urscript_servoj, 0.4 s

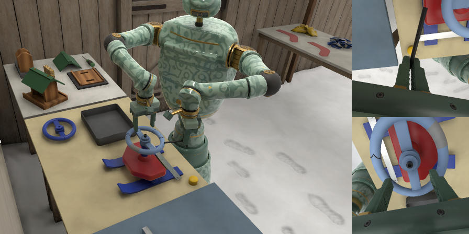R joints 102 6 -103 76 -109 97 -23, 495 10 1029, -2 0 -100, 88 -48 -1, 66. L joints 105 40 -102 93 128 -100 35, 509 210 1053, 1 0 -100, -75 -67 -1, 5. Torso joints 372. Base. Camera 1384 600 1788, -75 -38 -55, -50 86 8
servoj([1.7813, 0.1019, -1.7913, 1.3224, -1.9018, 1.6852, -0.3959]) # right
rq_move(103) # right
servoj([1.8395, 0.6898, -1.7879, 1.6281, 2.2331, -1.7534, 0.6164]) # left
rq_move(243) # left
set_torso([0.372])
set_base([0.000, 0.000, 0.0000])

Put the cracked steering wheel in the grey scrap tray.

servoj([1.7761, 0.0646, -1.7876, 1.2865, -1.9023, 1.6816, -0.3916]) # right
servoj([1.8362, 0.6977, -1.7822, 1.6262, 2.2363, -1.7560, 0.5919]) # left
rq_move(255) # left
set_base([0.000, 0.000, 0.0002])
